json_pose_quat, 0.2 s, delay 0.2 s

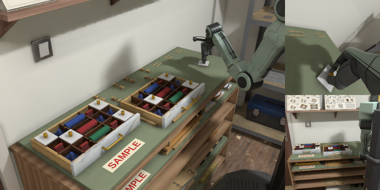R 397 -454 49, 0 0 -100, 12 -99 0, 1, tips 20 41 148, 21 71 149, 8 53 86, -13 49 76. Base. Camera 392 1222 777, 20 -84 -51, -97 -23 -1
{"arm": {"position": [0.397, -0.454, 0.049], "rotation": [0.000, 0.998, 0.062, 0.002], "gripper": 0.001, "thumb": [0.020, 0.041, 0.148], "index": [0.021, 0.071, 0.149], "middle": [0.008, 0.053, 0.086], "ring": [-0.013, 0.049, 0.076]}, "base": [0.000, 0.000, 0.000]}

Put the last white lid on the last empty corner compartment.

{"arm": {"position": [0.400, -0.448, 0.089], "rotation": [0.001, 0.997, 0.079, 0.002], "gripper": 0.000, "thumb": [0.020, 0.048, 0.146], "index": [0.022, 0.064, 0.147], "middle": [0.008, 0.053, 0.080], "ring": [-0.013, 0.050, 0.071]}}
